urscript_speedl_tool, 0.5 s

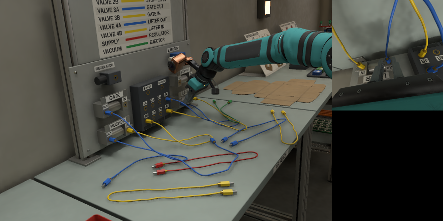R 65 387 1299, -48 80 36, -59 0 -81, 23. Camera 472, -2 31 95, 100 7 0

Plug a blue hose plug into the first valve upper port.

speedl(in_tool([0.116, 0.121, -0.125, 0.36, -0.06, 0.44]), a=5)
rq_move(202)
